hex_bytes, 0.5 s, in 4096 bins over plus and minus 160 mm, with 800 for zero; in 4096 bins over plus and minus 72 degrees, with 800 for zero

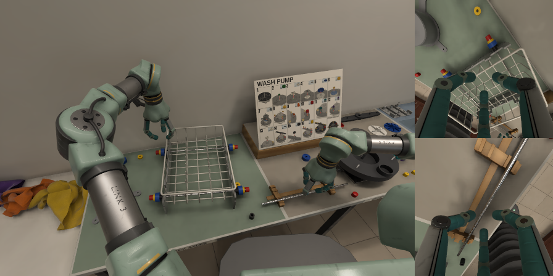R 372 648 399, 0 100 -1, 18 -1 -98, 36, tips 0 -26 146, 23 13 146, -23 13 146. L -183 502 553, 1 100 0, 0 0 100, 36, tips 0 26 147, 22 -13 146, -23 -13 146. Base. Camera 1571, -1 69 72, 100 2 0

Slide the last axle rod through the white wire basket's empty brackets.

80F80087C8058037F8BDF8008008008008008008008008008098097F58047FE83EBE3800800800800800800800800800800800800
